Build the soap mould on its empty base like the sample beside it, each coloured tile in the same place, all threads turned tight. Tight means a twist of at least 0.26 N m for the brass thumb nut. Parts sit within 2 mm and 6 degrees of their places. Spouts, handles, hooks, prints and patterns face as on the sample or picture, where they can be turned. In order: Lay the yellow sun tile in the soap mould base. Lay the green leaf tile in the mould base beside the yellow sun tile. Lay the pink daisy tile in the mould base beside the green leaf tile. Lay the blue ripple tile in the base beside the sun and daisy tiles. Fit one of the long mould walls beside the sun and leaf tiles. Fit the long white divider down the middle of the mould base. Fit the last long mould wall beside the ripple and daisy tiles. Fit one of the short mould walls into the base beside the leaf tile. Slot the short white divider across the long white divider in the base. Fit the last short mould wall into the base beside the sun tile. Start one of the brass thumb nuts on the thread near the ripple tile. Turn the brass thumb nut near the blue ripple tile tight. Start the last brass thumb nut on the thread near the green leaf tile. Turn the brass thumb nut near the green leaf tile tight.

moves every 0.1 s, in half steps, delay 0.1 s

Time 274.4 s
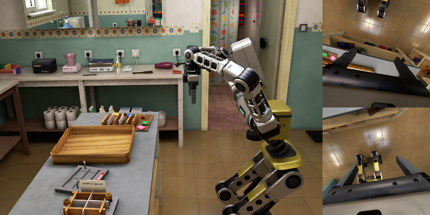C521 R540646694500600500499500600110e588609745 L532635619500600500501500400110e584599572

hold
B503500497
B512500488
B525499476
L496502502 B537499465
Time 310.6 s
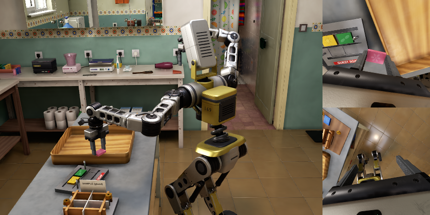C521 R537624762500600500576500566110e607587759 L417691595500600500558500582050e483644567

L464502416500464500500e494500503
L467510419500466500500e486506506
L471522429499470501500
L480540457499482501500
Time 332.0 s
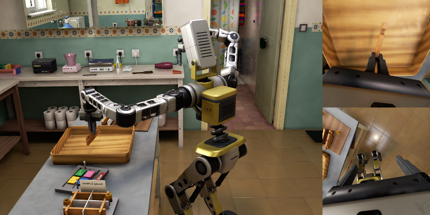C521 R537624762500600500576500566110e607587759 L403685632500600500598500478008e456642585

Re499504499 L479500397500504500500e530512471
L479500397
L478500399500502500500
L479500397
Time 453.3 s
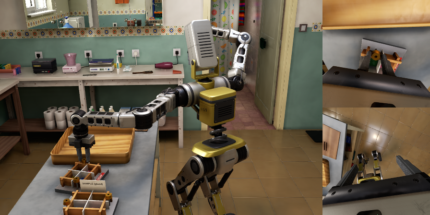C521 R554624765500600500586500551110e623588749 L402696587500600500598500483030e474642579

L500500500500390500500e497502500
L500500500500390500500
L500500500499390501500e501502499
L500500500499390501500
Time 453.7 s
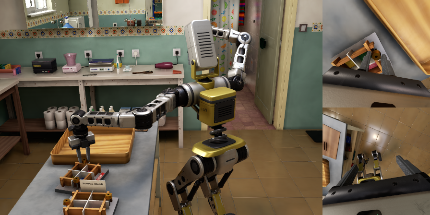C521 R554624765500600500586500551110e623588749 L402696587500600500580500560030e474642579

L500500500500390500500
L500500500500390500500e497502500
L500500500500390500500
L500500500500392500500
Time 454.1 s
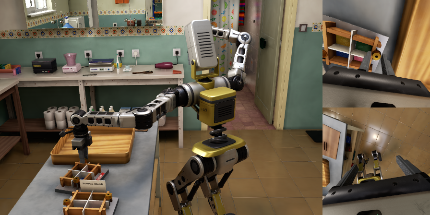C521 R554624765500600500586500551110e623588749 L402696587500600500510500599030e474642579

L500500500500392500500e497502500
L500500500500390500500
L500500500500390500500
L500500500500390500500e497500500
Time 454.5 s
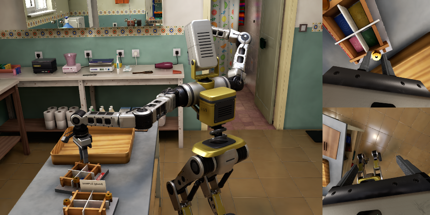C521 R554624765500600500586500552110e623588749 L402696587500600500434500576030e474642579

L500500500500390500500
L500500500500390500500e497504500
L500500500500390500500
L500500500500390500500
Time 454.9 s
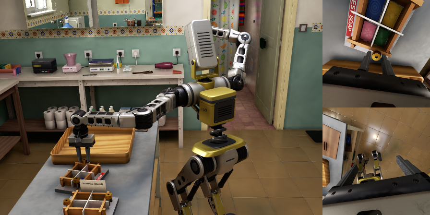C521 R554624765500600500586500551110e623587749 L402696587500600500400500503030e474642579

L500500500500390500500e497500500
L500500500500390500500
L500500500500396500500e500500500
L501500499500418500500
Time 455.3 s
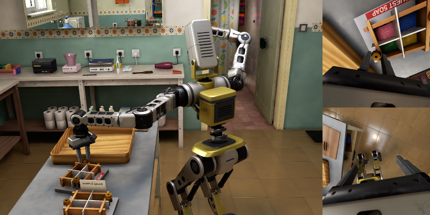C521 R554624765500600500586500552110e623587749 L402696587500600500429500430030e474641579

L500500500500444500500
L500500500500472500500
hold
hold
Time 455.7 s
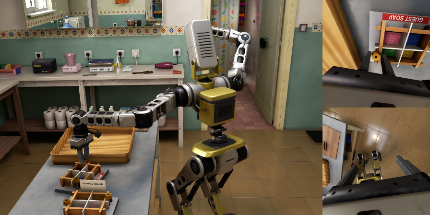C521 R554624765500600500586500552110e623588749 L402696587500600500458500409030e474641579

L500500500500500500486
hold
hold
hold
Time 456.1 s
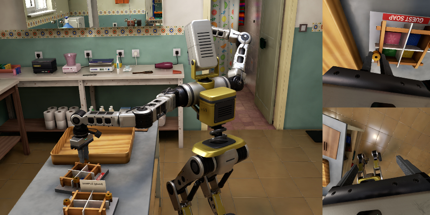C521 R554624765500600500586500551110e623588749 L402696587500600500458500409022e474641579

L500500500500506500500
L500500500500530500492e497506500
L500500500500558500500
L500500500500584500500
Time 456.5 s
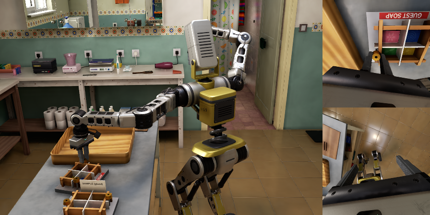C521 R554624765500600500586500552110e623588749 L402696587500600500445500417022e474641579

L500500500500602500500e497504500
L500500500500608500500
L500500500500610500500
L500500500500610500500e497502500
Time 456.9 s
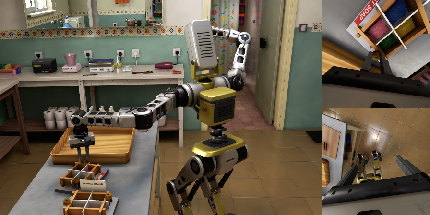C521 R554624765500600500586500551110e623588749 L402696586500600500403500477022e474642579

L501500501500610500500
L501500501500610500500e501506499
L501500501500610500500
L501500501500610500500
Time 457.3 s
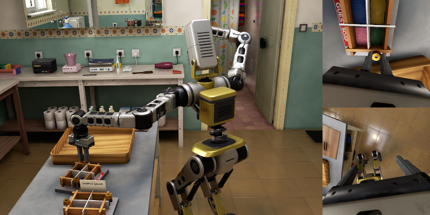C521 R554624765500600500586500551110e623587749 L402696587500600500423500564022e474642579

L503500500500610500500e501500499
L503500500500610500500
L503500500500610500500e504502498
L503500500500610500500
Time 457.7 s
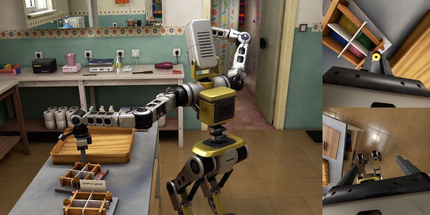C521 R554624765500600500586500551110e623587749 L402697587500600500484500599022e474642579

L503500500500610500500e501504499
L503500500499610499500
L504500498499610499500
L503500497500610500500e501502499
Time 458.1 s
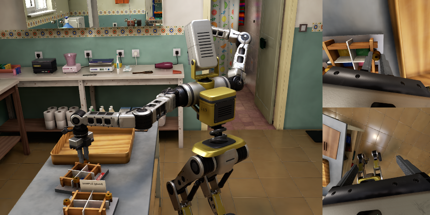C521 R554624765500600500586500552110e623588749 L402697587500600500561500579022e474642579

L503500497500610500500
L503500497500610500500e501504499
L503500497500610500500
L501500499500610500500
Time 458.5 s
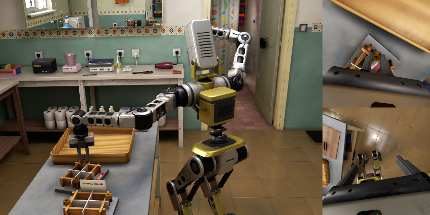C521 R554624765500600500586500551110e623587749 L402697587500600500600500509022e474642579

L500500497500608500500e500500500
L500500497500608500500
L500500497499610501500e501504499
L500500497499610501500
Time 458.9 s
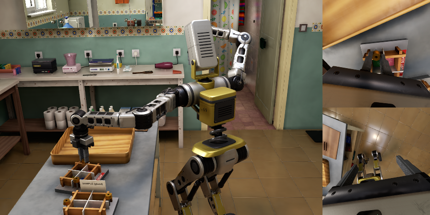C521 R554624765500600500586500552110e623588749 L402697587500600500567500426022e474642579

L500500497500606500500
L500500497500582500500e499504499
L499500499500554500500
L499500499500528500500
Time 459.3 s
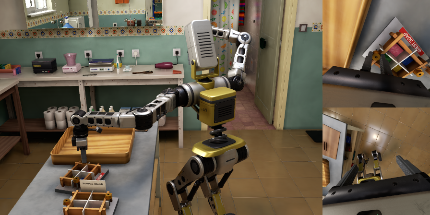C521 R554624765500600500586500552110e623587749 L402697587500600500512500401022e474642579

hold
hold
L499500499500500500510
L499500499500500500507
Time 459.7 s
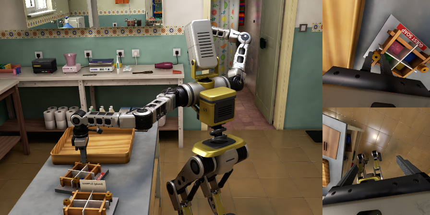C521 R554624765500600500586500551110e623588749 L402697587500600500508500400022e474642579

L500500500
hold
L500500500500494500500
L500500500500470500500
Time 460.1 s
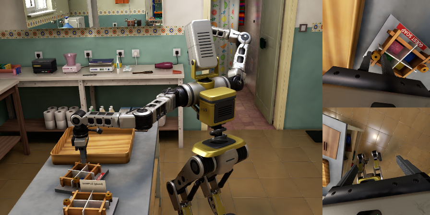C521 R554624765500600500586500551110e623588749 L402697587500600500508500400029e474642579

L500500500500440500500
L500500500500414500500e499504499
L500500500500398500500
L500500500500392500500
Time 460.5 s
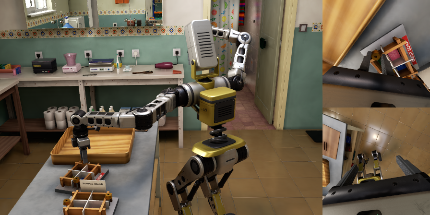C521 R554624765500600500586500551110e623588749 L402697586500600500555500416029e474642579

L500500500500390500500e501502499
L500500500500390500500
L500500500500390500500
L500500500500388500500e501502499
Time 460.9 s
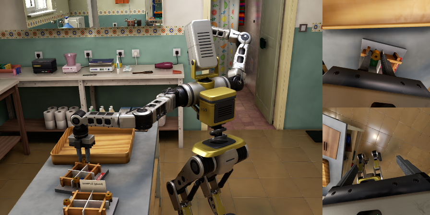C521 R554624765500600500586500551110e623588749 L402697586500600500599500483029e474642579

L500500500500388500500
L500500500500390500500
L500500500500390500500e501502499
L500500500500390500500
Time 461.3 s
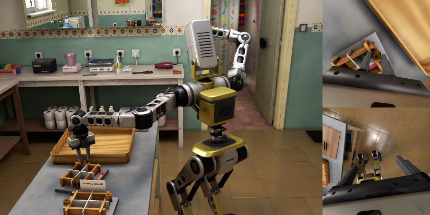C521 R554624765500600500586500551110e623587749 L402697587500600500579500561029e474641579

L500500500500390500500
L500500500500390500500e501502499
L500500500500390500500
L500500500499390499500e500502500
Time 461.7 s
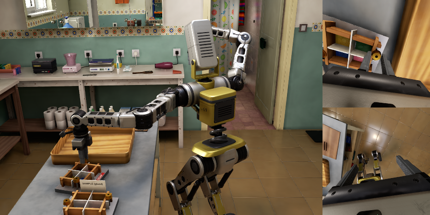C521 R554624765500600500586500551110e623587749 L402697587500600500509500600029e474642579

L500500500499388499500
L499500501500388500500
L500500500500390500500e501504499
L500500500500390500500
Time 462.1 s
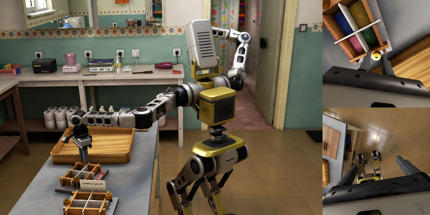C521 R554624765500600500586500551110e623587749 L402697587500600500433500574029e474641579

L500500500500390500500
L500500500500390500500e501502499
L500500500500394500500
L500500500500416500500
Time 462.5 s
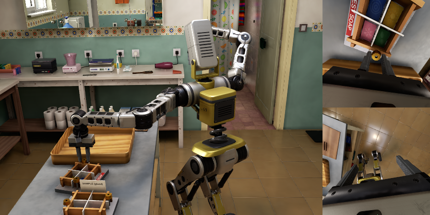C521 R554624765500600500586500551110e623587749 L402697587500600500400500501029e474642579

L500500500500444500500
L500500500500472500500
hold
hold
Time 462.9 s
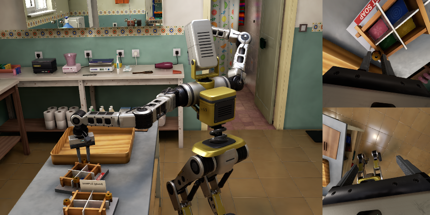C521 R554624765500600500586500551110e623587749 L402697587500600500406500466029e474641579

L500500500500500500486
hold
hold
hold
L500500500500506500492
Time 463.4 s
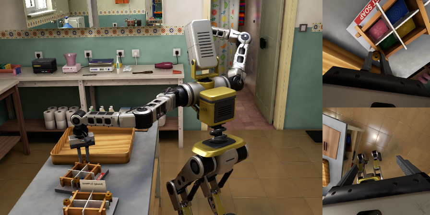C521 R554624765500600500586500551110e623587749 L402697587500600500406500466022e474641579

L500500500500530500500e500504500
L500500500500558500500
L500500500500582500500
L500500500500596500500e497504500
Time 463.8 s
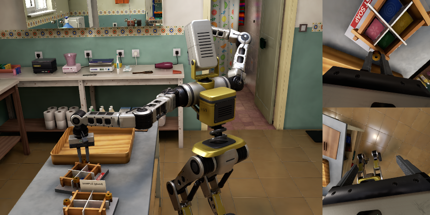C521 R554624765500600500586500552110e623588749 L402697587500600500400500495022e474641579

L500502500500604500500
L501502501500606500500
L503502500500608500504e501502499
L503502500500610500500
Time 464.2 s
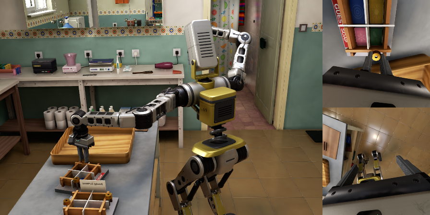C521 R554624765500600500586500552110e623588749 L402697587500600500418500557022e474641579

L501502499500610500500e501506499
L501502499500610500490
L501502499500610500490
L501502499500610500490e499504499
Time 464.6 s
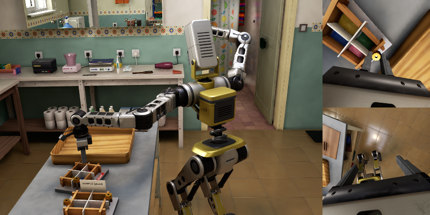C521 R554624765500600500586500551110e623587749 L402697587500600500483500599023e474642579

L500502500500610500500
L500504500500610500500
L500504500500612500500e500500500
L500504500500612500490
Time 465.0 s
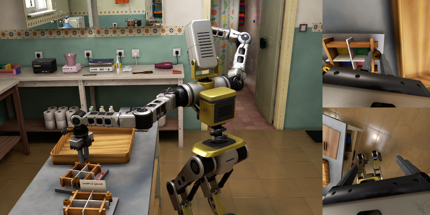C521 R554624765500600500586500552110e623588749 L402697587500600500557500582023e474642579

L500504500500612500490e501504499
L500504500500606500490
L500504503500584500500
L500504503501560499490
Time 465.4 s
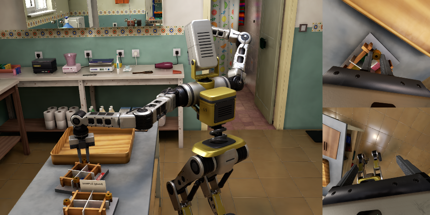C521 R554624765500600500586500552110e623587749 L402697586500600500598500518023e474642578

L502502504501534499490
hold
L501502501
hold
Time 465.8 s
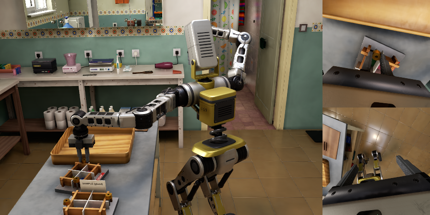C521 R554624765500600500586500551110e623587749 L402697586500600500600500492023e474641579

hold
hold
L501502501500540500500e501508499
L501502501500572500500
L501502501499556499500
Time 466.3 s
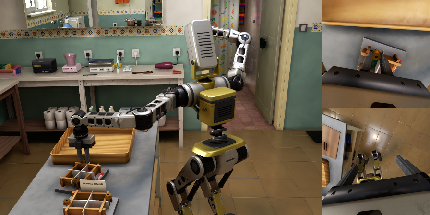C521 R554624765500600500586500551110e623588749 L402697586499600500596501473023e474642579

L501502501499522499500
hold
L501502501501504499504
hold
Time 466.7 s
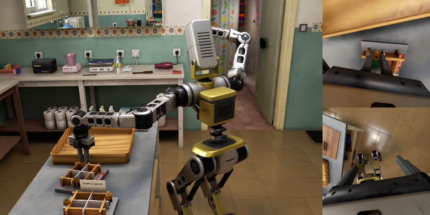C521 R554624765500600500586500551110e623588749 L402697587500600500591500458021e474642579

hold
L503502500500540500500
L503502500500572500500e499504499
L503502500499558499500
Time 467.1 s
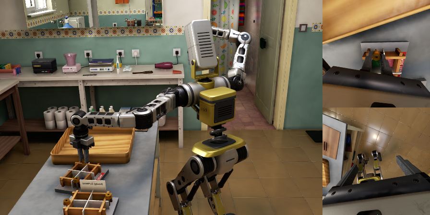C521 R554624765500600500586500551110e623588749 L402697587499600500582501442023e474642579

L503502500499526499490
L501502499501508499490
L501502499501504499500
hold
